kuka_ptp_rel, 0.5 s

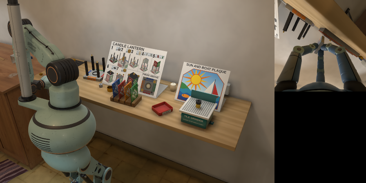R joints -77 59 126 -101 85 91, 275 329 60, 97 -4 -22, 2 100 -8, 5, tips 0 -14 147, 8 5 144, -6 5 145. Torso joints 285. Base. Camera -868 -815 848, 78 38 -51, 43 -90 -2

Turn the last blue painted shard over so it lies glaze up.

PTP_REL {A1 3.83, A2 -4.48, A3 8.31, A4 -6.30, A5 -4.96, A6 -33.39}
GRIP(0.0)
SET_thumb({thumb_x 0.0, thumb_y 0.8, thumb_z -1.0})
SET_index({index_x 1.2, index_y -0.2, index_z 0.0})
SET_middle({middle_x -1.1, middle_y -0.2, middle_z 0.0})
